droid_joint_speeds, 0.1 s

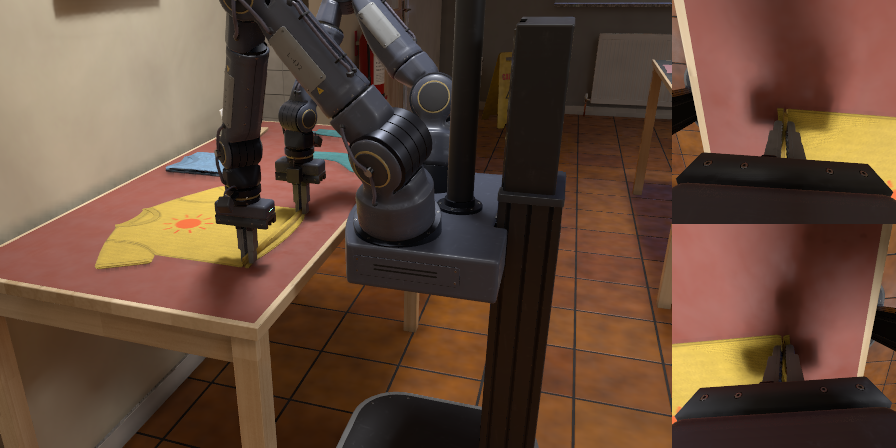R joints -3 44 10 122 -59 32 -24, 365 -126 815, 0 0 -100, -100 1 0, 4. L joints -17 43 -12 123 -33 21 -51, 367 153 815, 0 0 -100, 100 0 0, 5. Torso joints 522. Base. Camera -196 1183 1364, 31 -87 -38, -94 -33 -2

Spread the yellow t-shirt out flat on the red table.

[0.03, -0.09, 0.06, 0.04, 0.07, 0.06, -0.06, 0.95, -0.07, -0.09, -0.04, 0.03, 0.13, 0.05, -0.11, 0.94, 0.004, 0.000, 0.000, 0.00]
